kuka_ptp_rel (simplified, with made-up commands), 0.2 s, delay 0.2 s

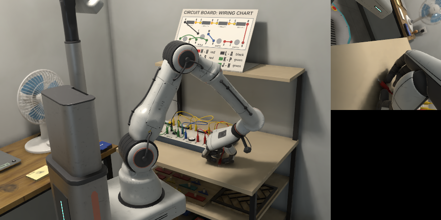R joints 16 23 116 17 83 159, 497 32 752, 31 26 -91, -63 78 1, 8, tips 24 45 154, 25 88 156, 9 61 105, -14 57 94, -30 55 84. Torso joints 380. Camera -537 -967 1519, 56 75 -34, 79 -61 -5

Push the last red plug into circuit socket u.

GRIP(0.0)
SET_thumb({thumb_x 1.0, thumb_y 10.3, thumb_z -4.2})
SET_index({index_x 2.0, index_y -9.1, index_z -4.2})
SET_middle({middle_x 0.1, middle_y -0.4, middle_z -5.2})
SET_ring({ring_x 0.0, ring_y 0.0, ring_z -3.1})
SET_little({little_x 0.4, little_y 0.8, little_z -3.5})
